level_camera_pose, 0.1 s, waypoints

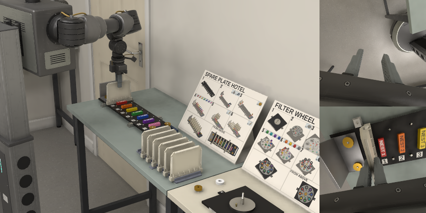R -213 833 2406, 0 100 2, 51 2 -86, 7. L -529 749 2573, 0 100 0, -3 0 -100, 40. Base. Camera 947, 0 37 93, 100 0 0
R447708851500600502551502414007 L368687893500600500497500400040 B500500500

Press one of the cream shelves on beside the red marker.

R447708851499600502551502414030
